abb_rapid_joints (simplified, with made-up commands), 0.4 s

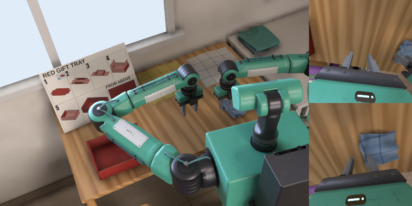R joints 89 29 -87 113 91 -92 74, 494 -64 815, -1 0 -100, 16 -99 0, 42. L joints 93 38 -82 121 98 -97 94, 462 120 873, -1 -1 -100, 18 -98 0, 45. Torso joints 452. Base. Camera -546 412 2040, 68 -10 -72, -24 -97 -9
T_ROB_R: MoveAbsJ [89.4,29.5,-87.2,112.7,90.6,-92.5,74.0], v10, fine, tool0;
T_ROB_R: g_MoveTo 41.7;
T_ROB_L: MoveAbsJ [93.4,38.3,-82.0,120.8,97.7,-97.0,93.7], v10, fine, tool0;
T_ROB_L: g_MoveTo 45.3;
Set_torso [452.0];
Set_base [0.0,0.0,0.0];

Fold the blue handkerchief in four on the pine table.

T_ROB_R: MoveAbsJ [93.1,36.3,-86.0,112.7,94.7,-94.4,65.1], v200, fine, tool0;
T_ROB_L: MoveAbsJ [93.7,38.2,-81.7,120.6,98.1,-97.3,93.7], v10, fine, tool0;
Set_torso [447.8];
